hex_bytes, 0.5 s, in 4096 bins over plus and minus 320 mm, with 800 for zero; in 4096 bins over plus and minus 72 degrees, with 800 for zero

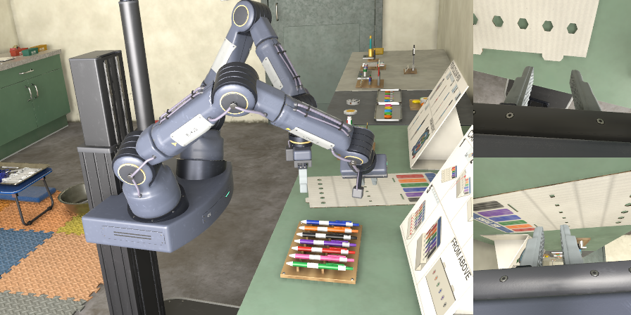R 306 557 1267, 28 69 67, -95 8 31, 20. L 142 588 1343, 0 100 0, -8 0 -100, 46. Base. Camera 640, -3 34 94, 100 8 0

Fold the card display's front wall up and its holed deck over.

8067EA8678027B489BD0E7FD8007FF800800800942800800800
